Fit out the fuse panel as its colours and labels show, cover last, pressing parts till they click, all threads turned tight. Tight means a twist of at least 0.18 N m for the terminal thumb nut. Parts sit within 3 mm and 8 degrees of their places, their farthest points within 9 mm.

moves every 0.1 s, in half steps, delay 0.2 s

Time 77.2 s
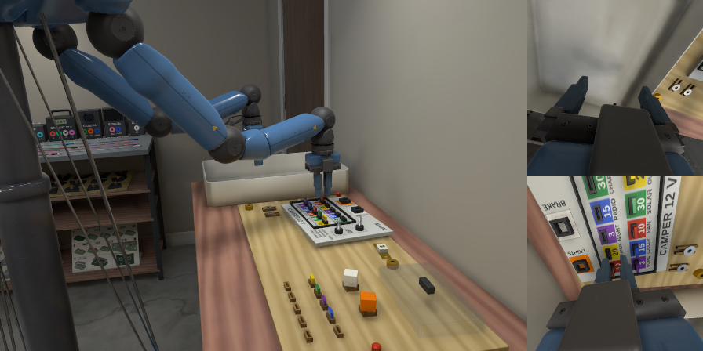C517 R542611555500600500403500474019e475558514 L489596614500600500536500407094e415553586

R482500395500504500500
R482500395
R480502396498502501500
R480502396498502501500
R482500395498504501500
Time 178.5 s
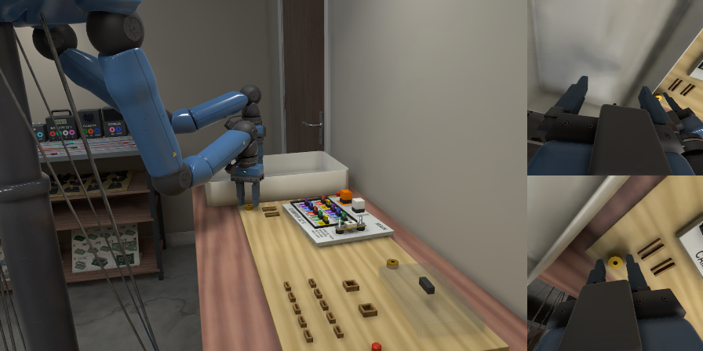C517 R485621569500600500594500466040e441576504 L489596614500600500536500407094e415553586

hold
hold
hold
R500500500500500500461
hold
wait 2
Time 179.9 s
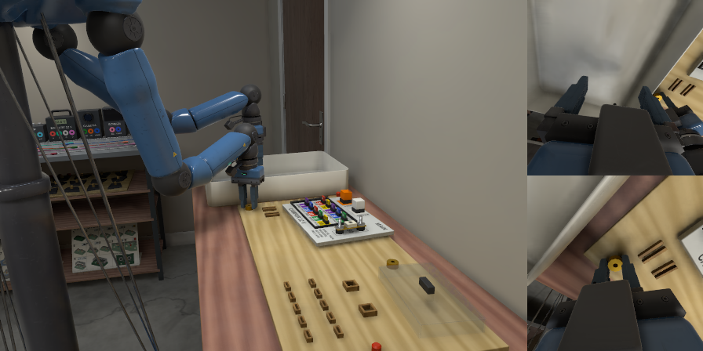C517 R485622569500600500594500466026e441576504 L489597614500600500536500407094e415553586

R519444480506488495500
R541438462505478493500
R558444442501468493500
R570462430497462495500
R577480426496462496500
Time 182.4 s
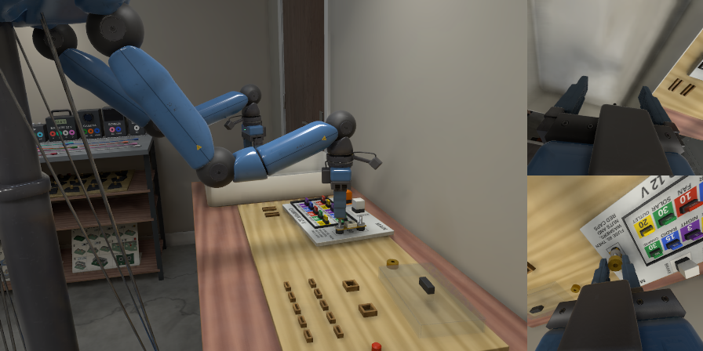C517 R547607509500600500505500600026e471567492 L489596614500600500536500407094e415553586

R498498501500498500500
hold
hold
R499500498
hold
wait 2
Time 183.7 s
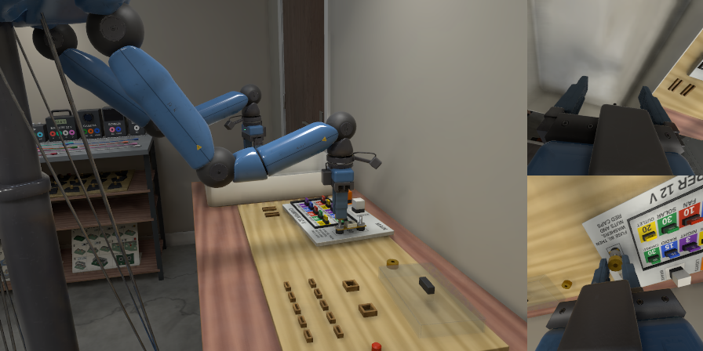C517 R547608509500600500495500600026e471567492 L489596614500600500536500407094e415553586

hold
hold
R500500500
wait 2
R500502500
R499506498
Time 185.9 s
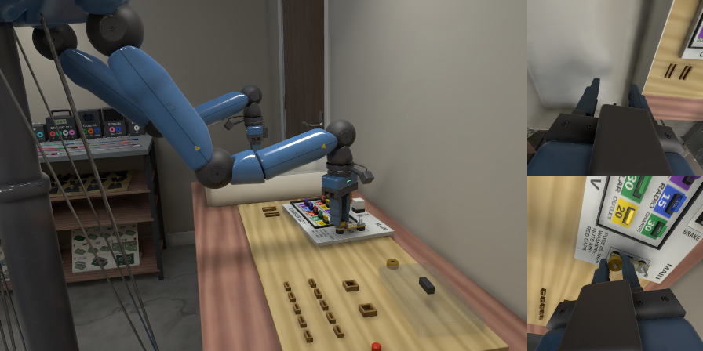C517 R547613509500600500576500566026e470568491 L492596607505600493508493401047e416553585

R499504498500612500500 L536504433495536489500
R499504498500612500500 L536510433495536489500
R499504498500612500500 L535518431495536489500
R499504498500610500500 L535526431495534489500
R497504499500610500500 L534534434496534487500
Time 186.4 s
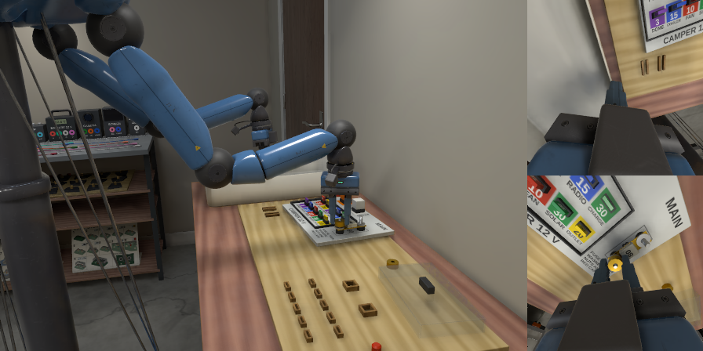C517 R547613509500600500595500467026e471568491 L502598589511598485472489405000e418552579

R497504499500612500500 L534538434496536487500
R497504499500612500500 L533542437497536486500
R497504499500610500500 L532544439497534484500
R497504499500610500500 L526542449497534484500
R497504499500612500500 L522534458497534484500
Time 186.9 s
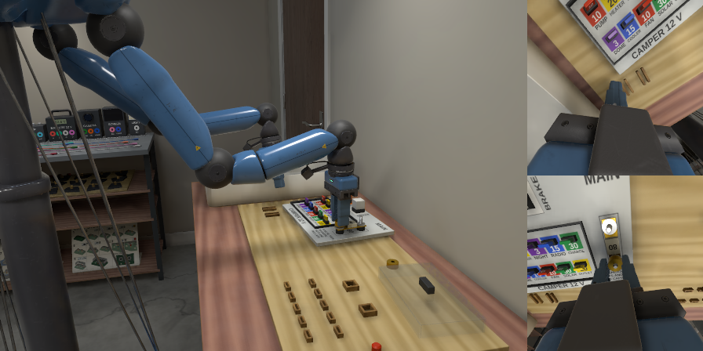C517 R548613509500600500529500404026e471568491 L510607572515596478443490418000e422550573

R497504499500612500500 L514528471499532485500
R497504499500612500500 L509520482499528485500
R497504499500610500500 L505512491499518489500
R497504499500610500500 L502506499500508496500
R498504501500612500500 L500506500
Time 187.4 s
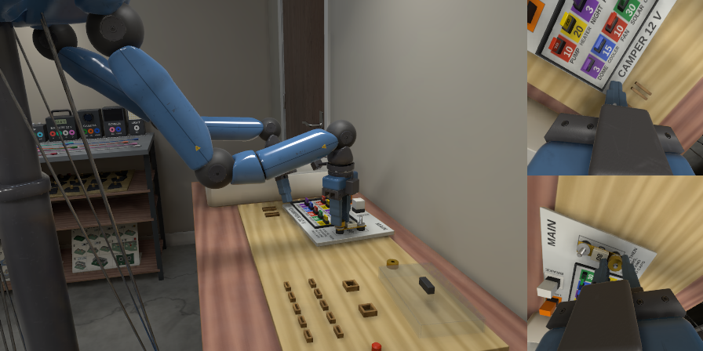C517 R547613509500600500425500434026e471568491 L516617562521593470419499441000e425546571

R498504501500612500500 L500508500
R498504501500610500500 L500510500
R498504501500610500500 L502508499
R498504501500612500500 L500510500
R498504501500608500500 L502514499
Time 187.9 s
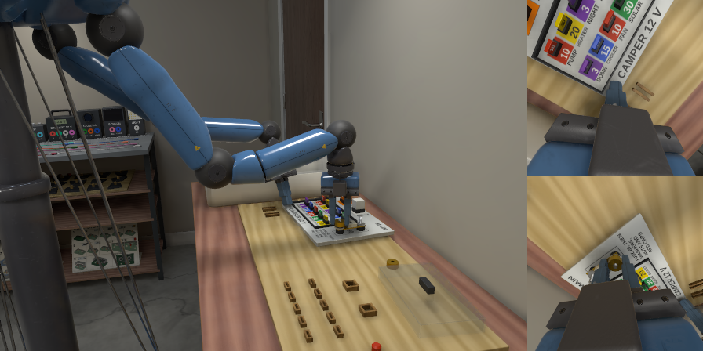C517 R547613509500600500405500531026e471568491 L516619562521593469418500443000e426546571

R498504501500592500500 L502518499
R500504500500572500500
R501504502500542500500
hold
hold
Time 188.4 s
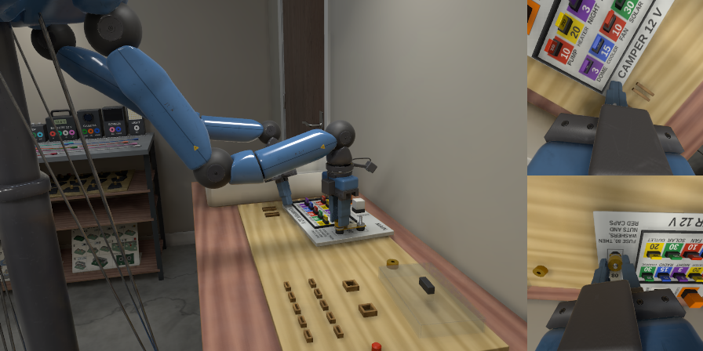C517 R547613509501600500459500591026e470568491 L516619562522593470418500443000e427544571

hold
R501504502499500503510
R501504502499500503509
hold
hold
hold
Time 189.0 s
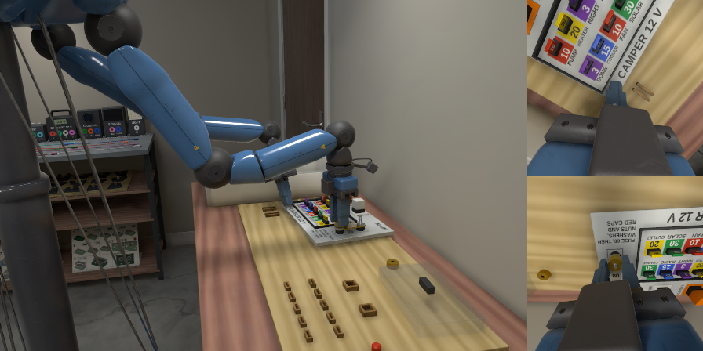C517 R547613509500600500461500592026e471568491 L516619562521593470418500443000e427545571

hold
hold
hold
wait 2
R504504500500486500500
R504504500500458500500
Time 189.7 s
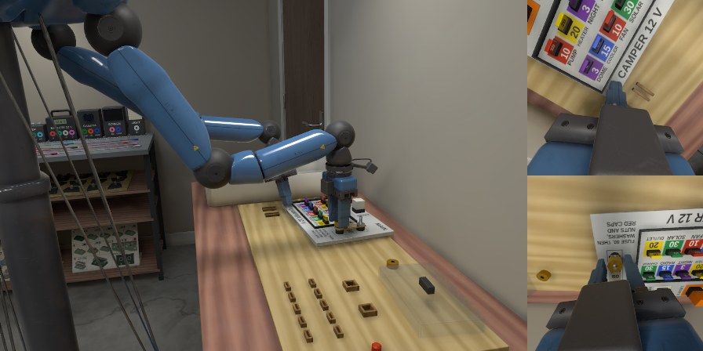C517 R547613509500600500461500592035e470568491 L516619562522593470418500443000e427545571

R504502500500430500500
R503502501500408500500
R503502501500394500500
R504502500500390500500
R504502500498390501500
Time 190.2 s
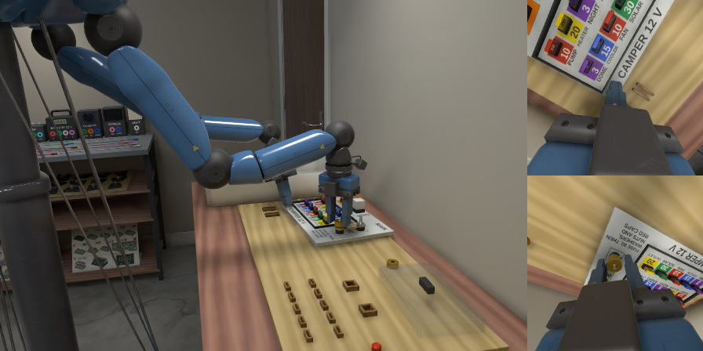C517 R547613509501600500416500555035e470568491 L516619562521593470418500443000e427545571

R504504500498390501500
R504504503501390502500
R503502501501392502500
R504502500500390500500
R504502500500390500500
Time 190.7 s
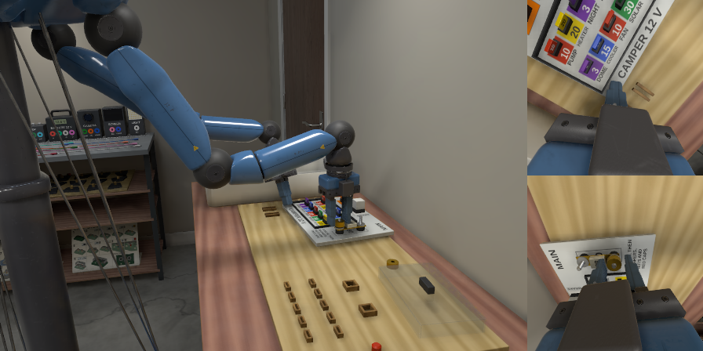C517 R547613509500600500411500455035e470568491 L516619562521593470418500443000e427545571

R504502500500390500500
R505502502500390500500
R504504503498390501500
R503502501498390501500
R504502500500390500500
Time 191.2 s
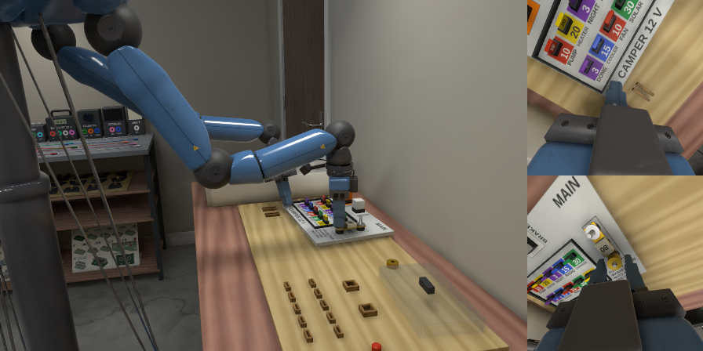C517 R547613509500600501494501400035e470568491 L516619562522593470418500443000e427545571

R504502500500392500500
R504504500500392500500
R504504503500390500500
R504502503500390500500
R504502500500390500500
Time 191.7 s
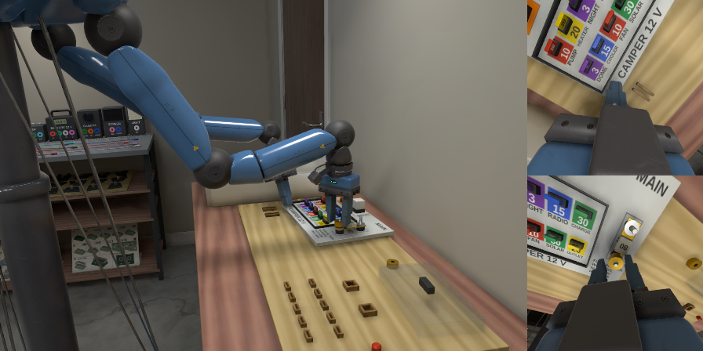C517 R547613509500600500583500444035e470568491 L516619562522593470418500443000e427545571

R504502500498390501500
R504502500498390501500
R504502500500390500500
R504504500500390500500
R504504503500390500500
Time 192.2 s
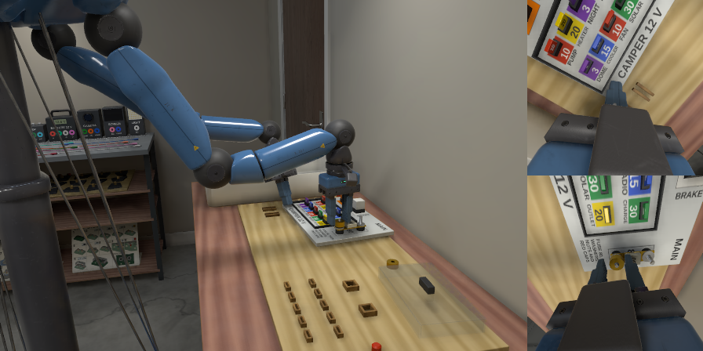C517 R547612509500600500590500544035e470568491 L516619562521593470418500443000e427545571

R504502503500390500500
R503502501500400500500
R504502500500418500500
R504502500500446500500
R504504500500476500500
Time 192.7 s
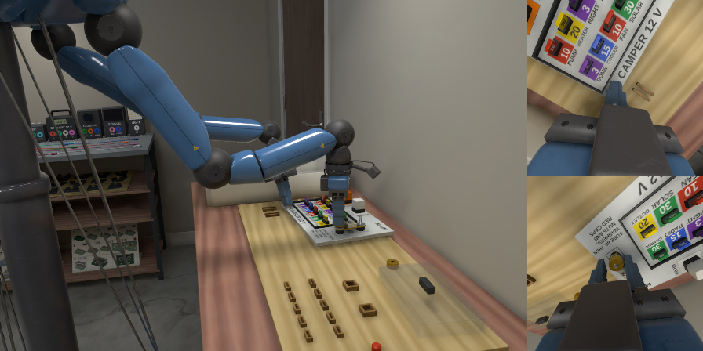C517 R547612509500600500513500599035e470568491 L516619562522593470418500443000e427545571

hold
hold
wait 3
R508504503
R508506503
hold
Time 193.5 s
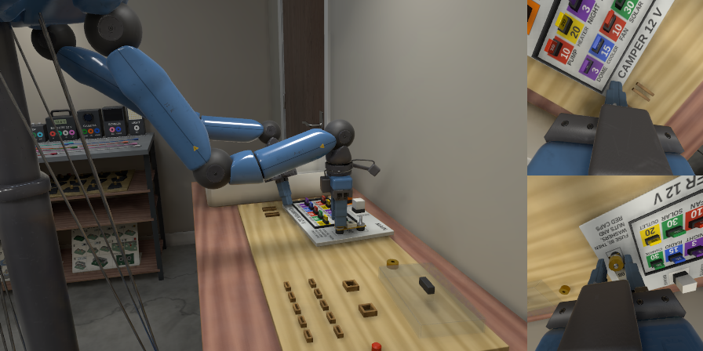C517 R547612509501600500496500600035e470568491 L516619562522593470418500443000e427545571

hold
R505504502499500503465
hold
R504502500500500500500
hold
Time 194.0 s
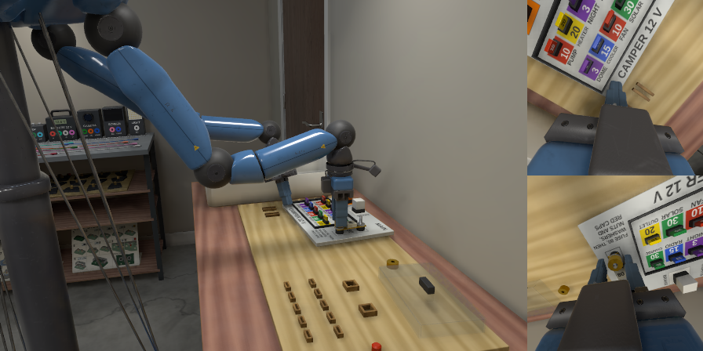C517 R547613509500600500496500600035e471567491 L516619562522593470418500443000e427545571

hold
hold
R503502501500502500500
R503502501500522500500
R503502501500550500500
R503502501500578500500
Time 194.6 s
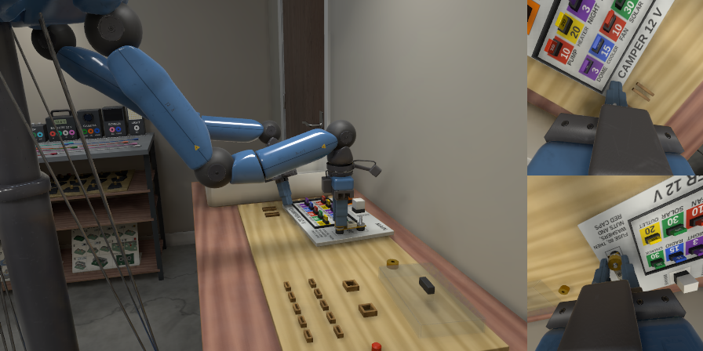C517 R547613509500600500498500600024e471567491 L516619562521593470418500443000e427545571

R504502503500598500500
R504502503500606500500
R504502503500610500500
R504502503500610500500
R504502503500610500500
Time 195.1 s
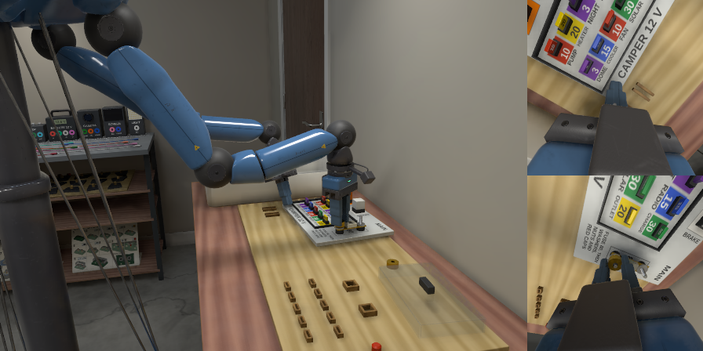C517 R547613509500600500573500568024e471567491 L516619562521593470418500443000e427545571

R504502503500610500500
R504502503500610500500
R504502503502610499500
R504502503502610499500
R505502502500610500500
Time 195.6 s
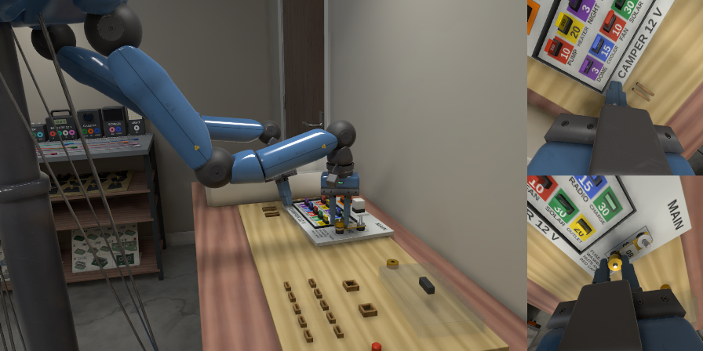C517 R547613509500600500596500471024e471567491 L516619562521593470418500443000e427545571

R505502502500610500500
R505502502500610500500
R505502502500610500500
R505502502500610500500
R505502502500610500500
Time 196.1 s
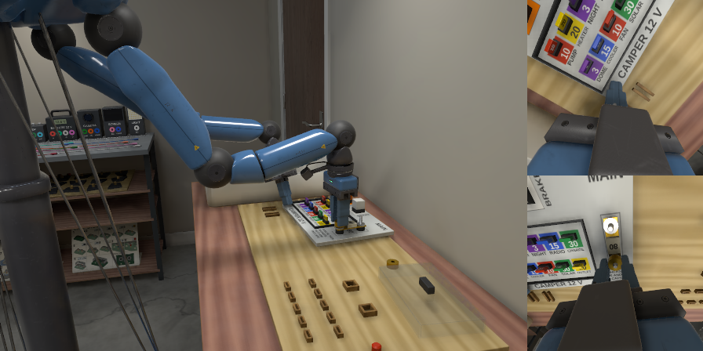C517 R547613509500600500523500403024e471567491 L516619562522593470418500443000e427544571

R505502502500608500500
R505502502500610500500
R505502502500610500500
R505502502500610500500
R504502500500610500500
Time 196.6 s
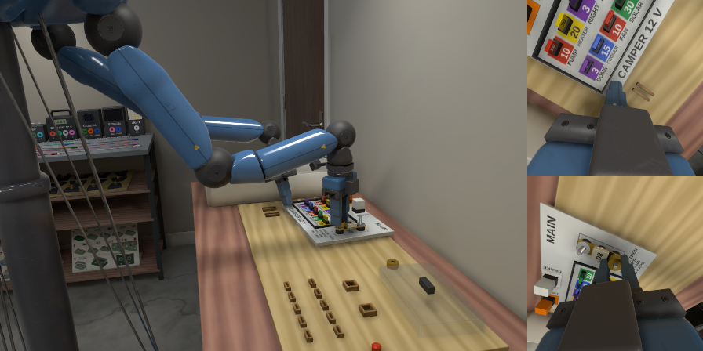C517 R547613509500600500428500431024e471567492 L516619562522593470418500443000e427545571

R504502500500610500500
R504502500500610500500
R504502500500610500500
R504502500500610500500
R503502501500608500500
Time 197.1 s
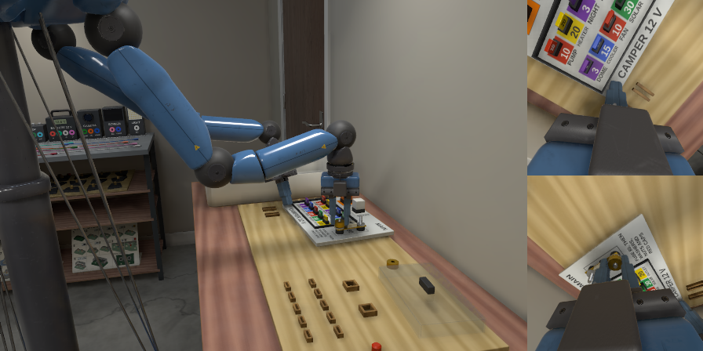C517 R547613509500600500404500528024e471567492 L516619562522593470418500443000e427545571

R503502501500596500500
R503502501500576500500
R503502501500546500500
hold
hold
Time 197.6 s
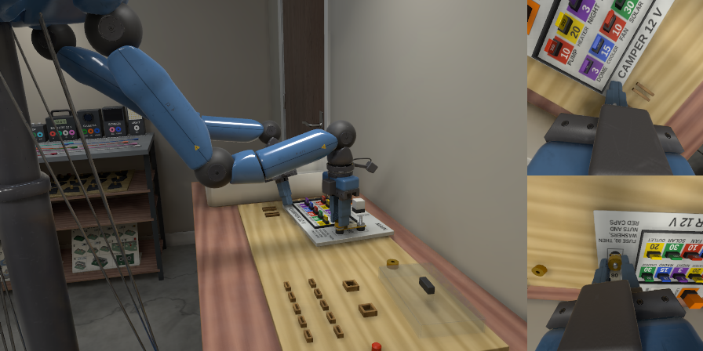C517 R547613509500600500458500591024e471567491 L516619562521593470418500443000e427545571

R503502501500500500510
hold
hold
hold
R504504500500498500500
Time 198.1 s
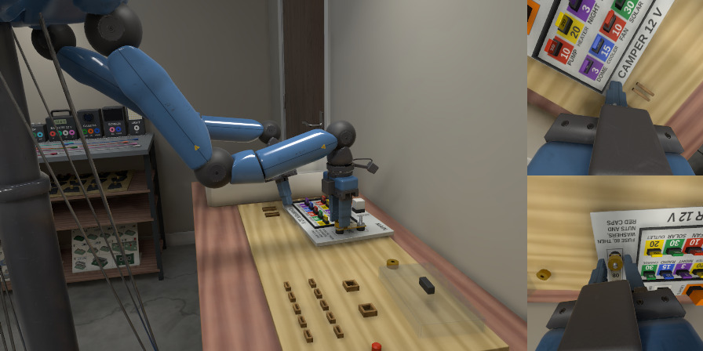C517 R547613509500600500461500592034e471567491 L516619562521593470418500443000e427545571

R505504502500478500500
R505504502501450502500
R504502500501422502500
R504502500500402500500
R503504501500392500500
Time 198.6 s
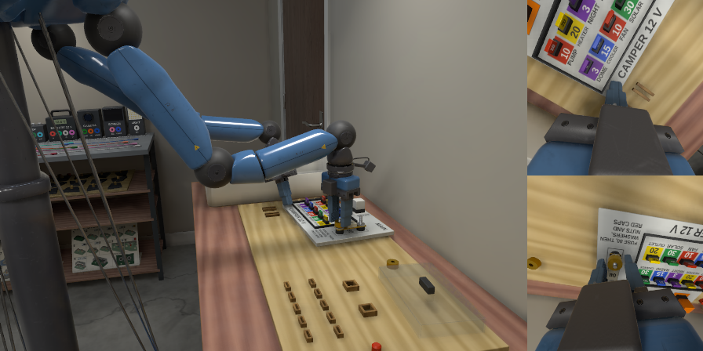C517 R547613509500600501439500579034e471567491 L516619562522593470418500443000e427545571

R503504501500390500500
R503502501500390500500
R504502500500390500500
R504502500500390500500
R505502502500390500500
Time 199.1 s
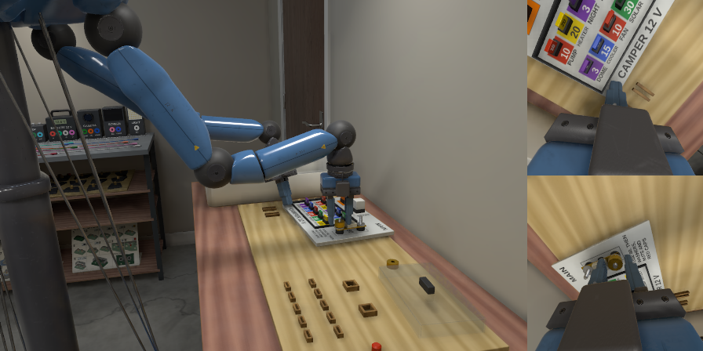C517 R547613509500600501400500499034e471567491 L516619562522593470418500443000e427545571

R504504503498390501500
R503504501498392501500
R504502500500392500500
R504502500500390500500
R504504500500390500500
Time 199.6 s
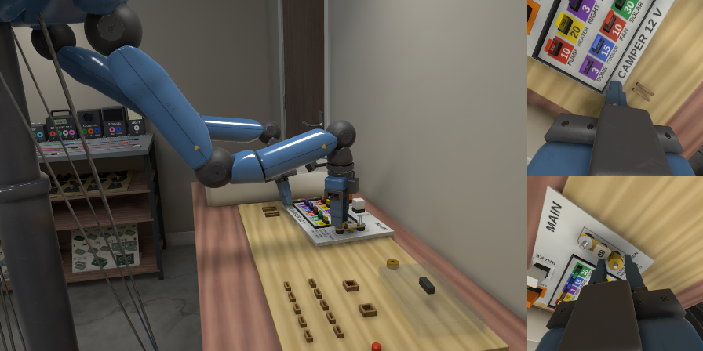C517 R547613509500600500450500413034e471567492 L516619562522593470418500443000e427545571

R503504501500390500500
R503502501500390500500
R505502502498390501500
R505504502498390501500
R503504501500390500500
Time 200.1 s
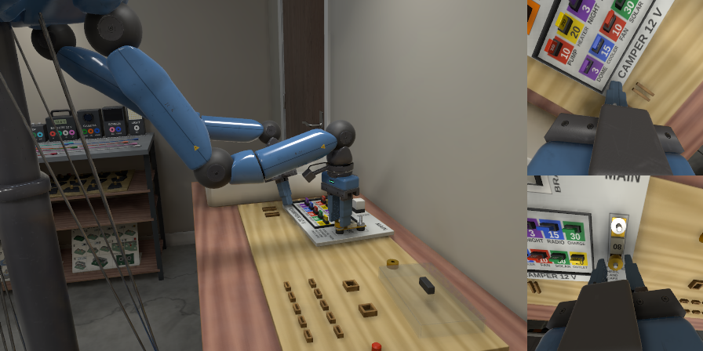C517 R547613509501600500559500419034e471568491 L516619562522593470418500443000e427545571

R503502501500390500500
R504502500500390500500
R504502500498390501500
R504504500498390501500
R504504503500392500500
